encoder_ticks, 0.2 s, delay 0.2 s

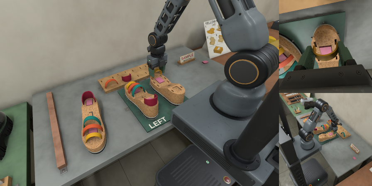R joints -3 32 117 0 31 7, 461 24 89, 0 0 -100, -8 -100 0, 59. Torso joints 588. Base. Camera -72 498 555, 63 -41 -66, -58 -81 -5
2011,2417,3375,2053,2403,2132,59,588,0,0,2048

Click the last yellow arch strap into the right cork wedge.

2010,2442,3367,2050,2392,2152,48,588,0,0,2048
